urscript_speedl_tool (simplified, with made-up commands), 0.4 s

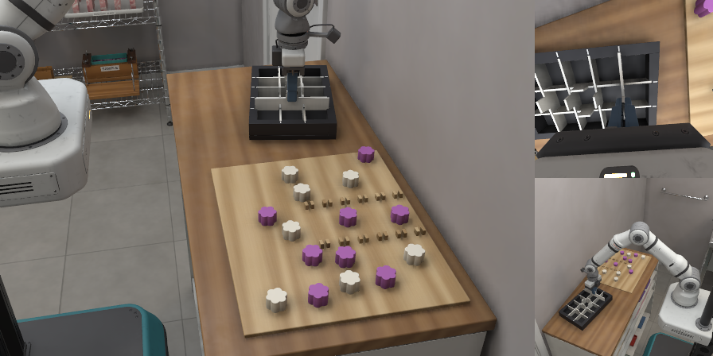R 50 644 1244, 0 100 0, 0 0 -100, 3. Base. Camera 723, -1 57 82, 100 1 0

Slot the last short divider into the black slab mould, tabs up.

speedl(in_tool([-0.002, -0.006, 0.003, 0.00, 0.00, 0.00]), a=5)
rq_move(254)
set_base([0.000, 0.000, 0.000])
